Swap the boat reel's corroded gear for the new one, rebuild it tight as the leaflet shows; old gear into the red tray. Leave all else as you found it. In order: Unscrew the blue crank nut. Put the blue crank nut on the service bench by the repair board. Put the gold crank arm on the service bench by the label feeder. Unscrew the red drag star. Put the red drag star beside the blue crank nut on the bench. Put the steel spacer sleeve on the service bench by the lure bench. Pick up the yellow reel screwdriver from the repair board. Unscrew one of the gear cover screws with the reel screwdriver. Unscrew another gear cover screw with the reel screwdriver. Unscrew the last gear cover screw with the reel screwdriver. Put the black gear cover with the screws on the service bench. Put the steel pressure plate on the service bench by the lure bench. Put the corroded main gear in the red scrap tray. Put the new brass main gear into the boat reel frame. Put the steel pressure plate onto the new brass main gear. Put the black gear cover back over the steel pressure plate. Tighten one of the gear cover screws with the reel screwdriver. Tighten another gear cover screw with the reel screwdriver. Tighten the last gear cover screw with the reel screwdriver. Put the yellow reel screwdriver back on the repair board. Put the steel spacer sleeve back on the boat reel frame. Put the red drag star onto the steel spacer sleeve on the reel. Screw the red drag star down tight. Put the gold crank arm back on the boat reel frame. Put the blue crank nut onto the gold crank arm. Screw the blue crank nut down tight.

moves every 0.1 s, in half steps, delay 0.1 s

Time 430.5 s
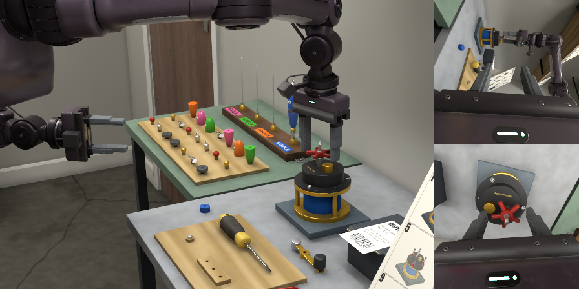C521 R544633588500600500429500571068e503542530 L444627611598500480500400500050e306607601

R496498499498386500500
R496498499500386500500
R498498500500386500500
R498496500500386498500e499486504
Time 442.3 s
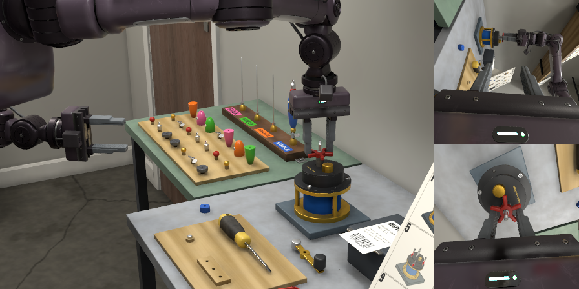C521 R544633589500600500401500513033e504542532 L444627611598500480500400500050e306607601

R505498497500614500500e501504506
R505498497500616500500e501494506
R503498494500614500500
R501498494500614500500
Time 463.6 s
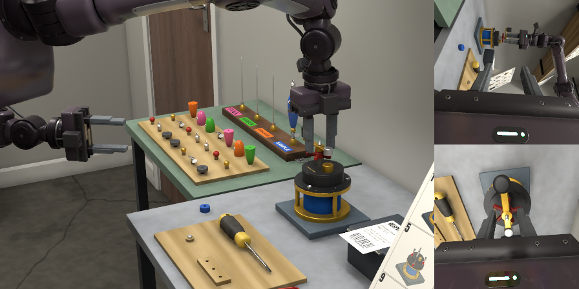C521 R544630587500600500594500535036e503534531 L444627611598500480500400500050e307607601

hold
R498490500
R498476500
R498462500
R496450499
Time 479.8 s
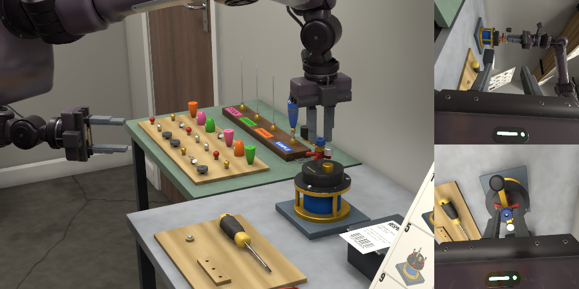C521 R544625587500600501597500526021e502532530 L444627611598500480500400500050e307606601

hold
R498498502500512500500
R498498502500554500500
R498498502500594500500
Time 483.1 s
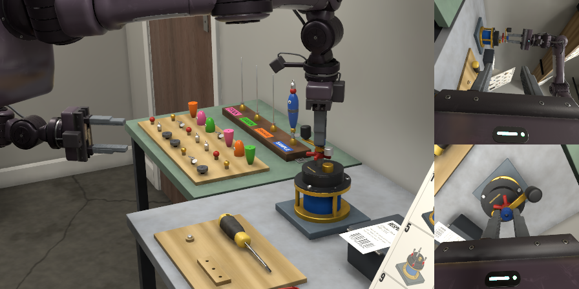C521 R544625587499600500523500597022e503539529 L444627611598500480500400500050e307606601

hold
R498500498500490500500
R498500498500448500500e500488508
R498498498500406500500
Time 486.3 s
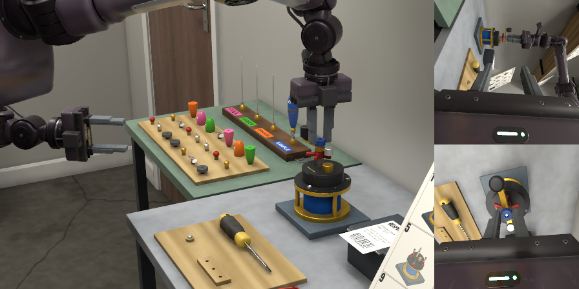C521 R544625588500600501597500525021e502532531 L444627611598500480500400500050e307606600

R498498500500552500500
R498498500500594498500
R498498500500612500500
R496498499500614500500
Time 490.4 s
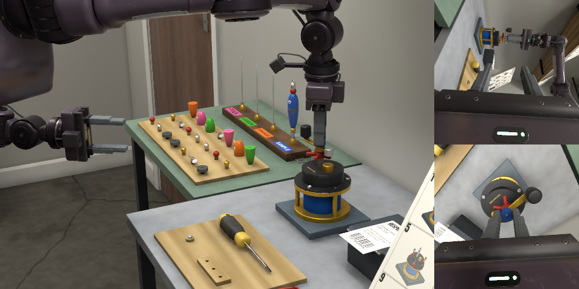C521 R544626587499600500523500597031e503539529 L444627611598500480500400500050e307606601

hold
R496498499500486500500
R496498501500442500500
R496498501500402500500
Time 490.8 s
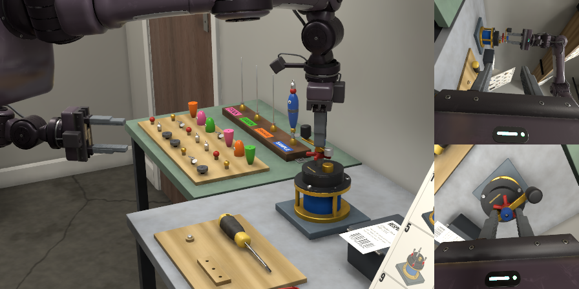C521 R544626587499600500513500599030e503538530 L444627611598500480500400500050e307606601

R498498500500388498500e500488508
R498498500500386500500
R496496499500386500500
R496498499500388500500
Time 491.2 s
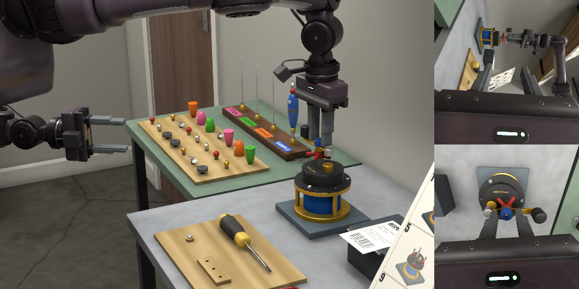C521 R544626588499600500443500582030e503537530 L444627611598500480500400500050e307606601

R498498500500386500500e499486506
R498498500500386500500
R496496499500386500500
R496498499500386500500e499486506
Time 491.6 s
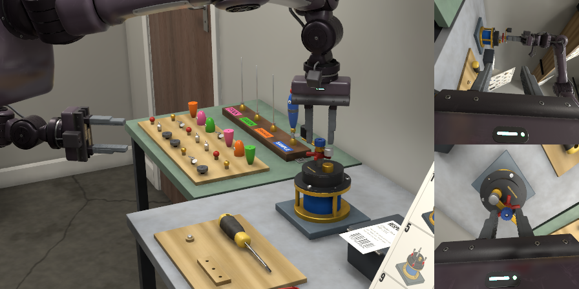C521 R544626588499600499401499510030e503534531 L444627611598500480500400500050e307606601

R498498500500386498500
R498498500500386498500
R496498499500386500500
R498496500500386500500
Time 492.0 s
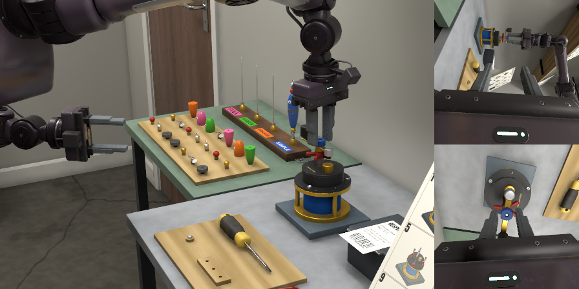C521 R544626587500600499436500423030e502531531 L444627611598500480500400500050e307606601

R498496500500386500500e502506502
R496498499500386500500
R496500499500386500500
R498496502500386500500e500502500
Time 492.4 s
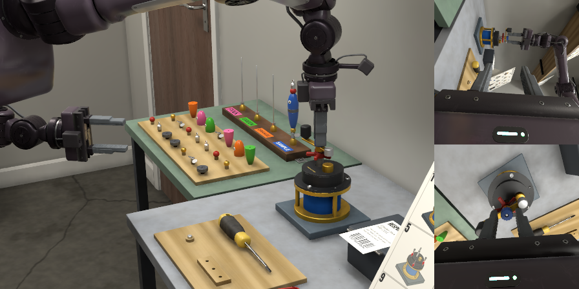C521 R544626587500600500506500400030e502532531 L444627611598500480500400500050e307606601

R498496500500386500500
R496498499500386500500
R498498502500386500500e500500500
R496498499500386500500
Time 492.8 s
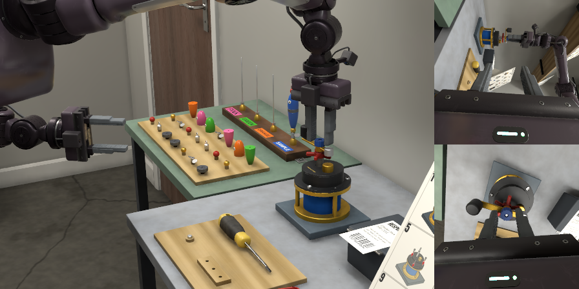C521 R544626588500600500586500449030e502532531 L444627611598500480500400500050e307606601

R496498497500386500500e500504498
R498496500500400500469
R498498500500444500500
hold
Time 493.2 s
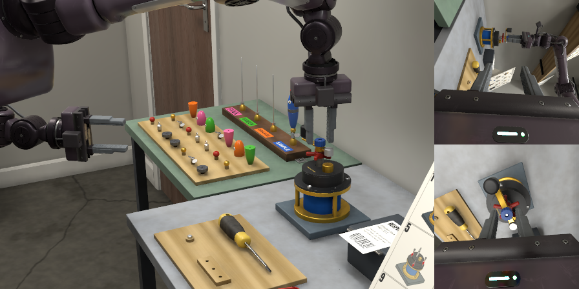C521 R544626587500600500597500523030e502532531 L444627611598500480500400500050e307606601

hold
R496498499
hold
R498498500500514500500
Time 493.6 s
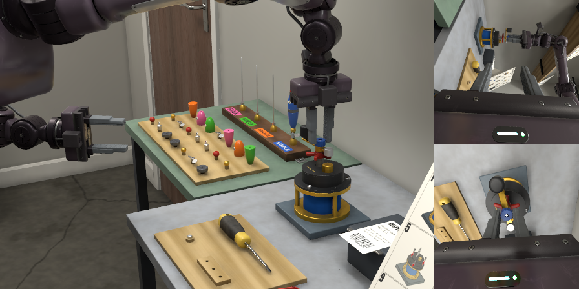C521 R544626588500600500597500525021e502532531 L444627611598500480500400500050e307606601

R498498500500556500500
R498498500500596500500
R498498500500612498500
R496498499500614498500
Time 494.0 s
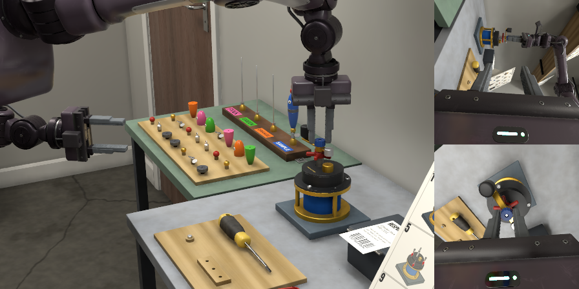C521 R544626588500600500597500476021e503534530 L444627611598500480500400500050e307606601

R496498499500614500500e502508502
R496498499500614500500
R496498499500614500500
R496498499500614500500
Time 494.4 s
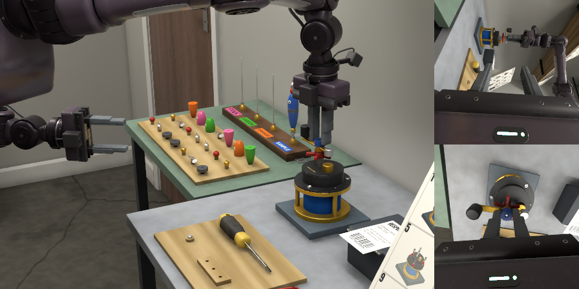C521 R544626588500600500544500410021e503537529 L444627611598500480500400500050e307606601

R496498501500614500500e502508502
R496498501500614500500
R496498501500614500500e501496506
R496498501500614500500
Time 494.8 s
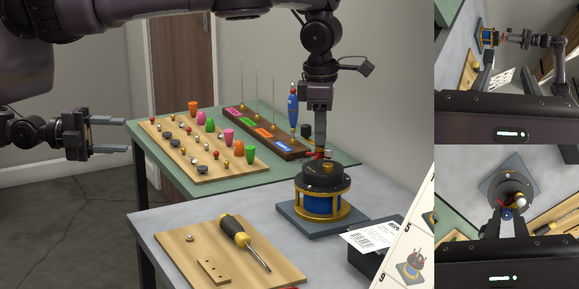C521 R544626587500600500470500404021e503538529 L444627611598500480500400500050e307606601

R496498501500614500500
R496498501500614500500e501498506
R496498501500614500500e500490508
R496498501500614500500
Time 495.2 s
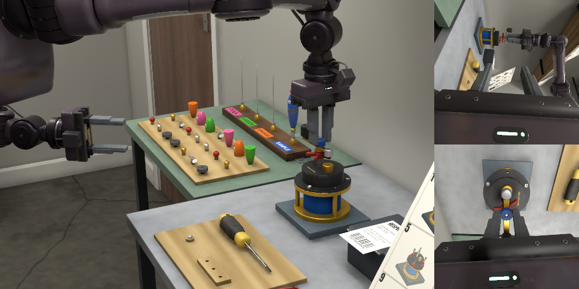C521 R544626587500600500408500461021e503538530 L444627611598500480500400500050e307606601

R496498499500616500500e501496506
R496498499500616500500
R496498499500618500500
R496498499500618500500e501502504
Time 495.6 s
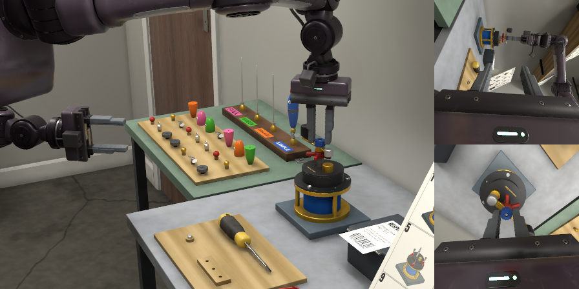C521 R544626588500600499415500553022e503538530 L444627611598500480500400500050e307606601

R494498499500616500500
R496498501502616500500e500500500
R496498501502616500500
R498498502500602500500
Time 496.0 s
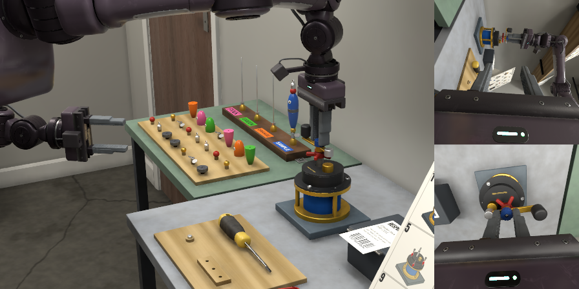C521 R544626587499600500486500599021e503538529 L444627611598500480500400500050e307606601

R498498502500560500500
hold
hold
R498498502500502500512
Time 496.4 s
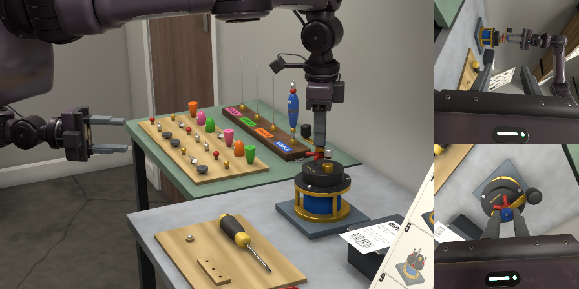C521 R544626587499600500522500597021e503539529 L444627611598500480500400500050e307606601

hold
hold
hold
hold
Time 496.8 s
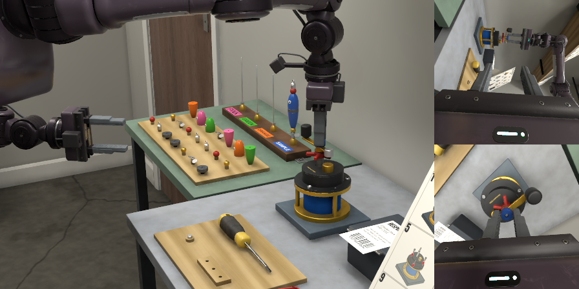C521 R544626588499600500523500597030e503539530 L444627611598500480500400500050e307606601

hold
R496498497
R496492497
R496484499
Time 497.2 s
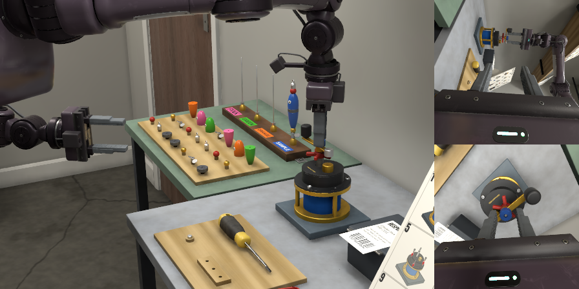C521 R544626588499600500523500597033e503539530 L444627611598500480500400500050e307606601

R498474500
R498468500e498484500
R496468501500498498500e498478502
R491474502500496498500e498480502
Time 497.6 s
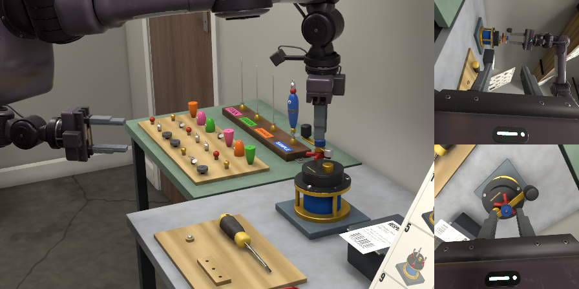C521 R544621588499600500523500597033e503537529 L444627611598500480500400500050e307606601

R475474512500482500500
R457470522500464500533
R436470535500446500500e497480504
R418474543500432500500e497470514
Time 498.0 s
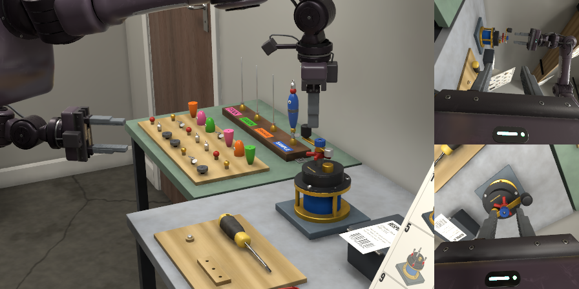C521 R537615591500600500504500600033e502532528 L444627611598500480500400500050e307606601

R411478548500426500500e497466518
R414480545500428502500e499474526
R432484536500442502500e500482522
R455490524500460500500e499484518
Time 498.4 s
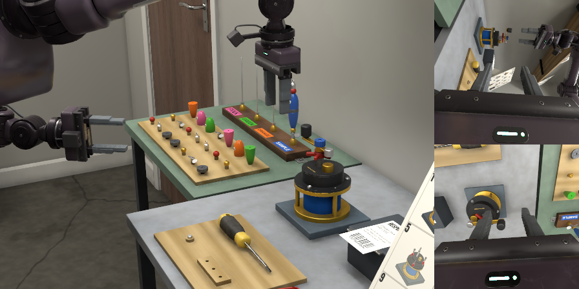C521 R521611600499600500457500590059e501527531 L444627611598500480500400500050e307606601

R475494512500480500500e498486512
hold
hold
R498498500500500500500
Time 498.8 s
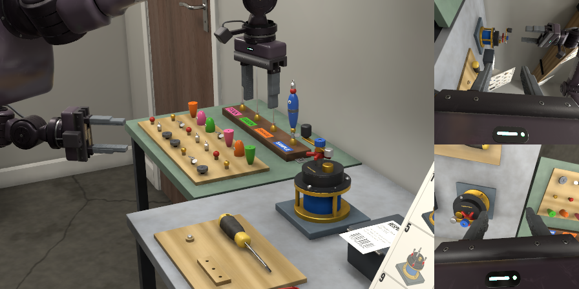C521 R515609604499600500440500580066e501524534 L444627611598500480500400500050e307606601

hold
hold
hold
hold
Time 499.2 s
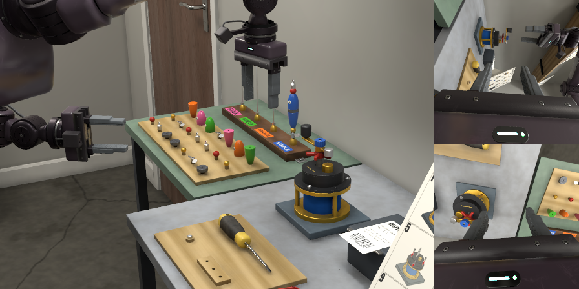C521 R515609604499600500440500580066e501524534 L444627611598500480500400500050e307606601

hold
hold
hold
hold
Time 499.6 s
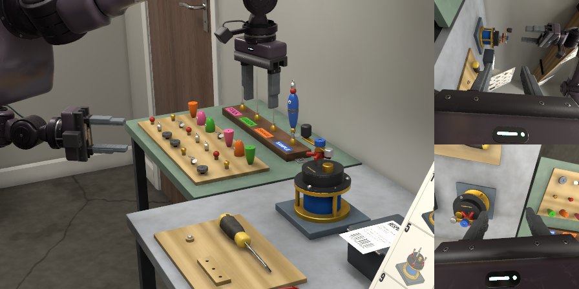C521 R515609604499600500440500580066e501524534 L444627611598500480500400500050e307606601

done
